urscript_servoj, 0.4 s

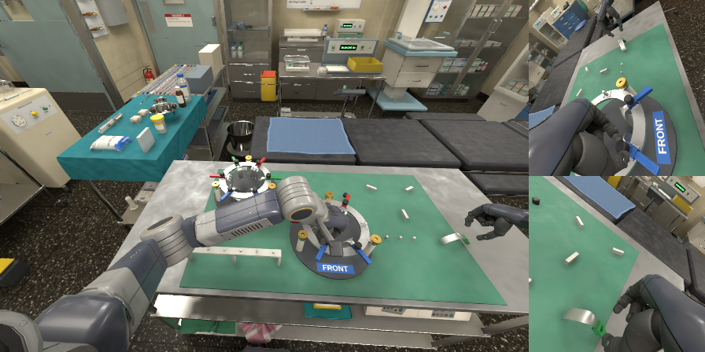R joints 74 74 -72 35 98 -66 -52, 492 -634 84, -1 8 -100, 100 9 0, 18, tips 15 24 125, 15 70 125, 6 43 74, -10 40 66, -22 39 59. L joints 1 58 -66 93 47 -76 15, 406 -152 133, 0 0 -100, -44 90 0, 4, tips 16 -33 124, 16 -60 125, 7 -44 63, -10 -42 56, -22 -41 51. Torso joints 616. Base. Camera 117 2 633, 73 4 -68, 6 -100 0
servoj([1.2937, 1.2964, -1.2617, 0.6125, 1.7171, -1.1441, -0.9111]) # right
rq_move(208) # right
set_thumb([0.015, 0.024, 0.125]) # right
set_index([0.015, 0.070, 0.125]) # right
set_middle([0.006, 0.043, 0.074]) # right
set_ring([-0.010, 0.040, 0.066]) # right
set_little([-0.022, 0.039, 0.059]) # right
servoj([0.0116, 1.0131, -1.1599, 1.6251, 0.8199, -1.3192, 0.2540]) # left
rq_move(244) # left
set_thumb([0.016, -0.033, 0.124]) # left
set_index([0.016, -0.060, 0.125]) # left
set_middle([0.007, -0.044, 0.063]) # left
set_ring([-0.010, -0.042, 0.056]) # left
set_little([-0.022, -0.041, 0.051]) # left
set_torso([0.616])
set_base([0.000, 0.000, 0.0000])

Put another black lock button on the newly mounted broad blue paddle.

servoj([1.2960, 1.2956, -1.2644, 0.6246, 1.7132, -1.1409, -0.9015]) # right
set_ring([-0.010, 0.041, 0.065]) # right
set_little([-0.021, 0.039, 0.059]) # right
rq_move(255) # left
set_thumb([0.016, -0.046, 0.120]) # left
set_index([0.017, -0.049, 0.121]) # left
set_little([-0.021, -0.041, 0.052]) # left
set_base([0.000, 0.000, 0.0002])
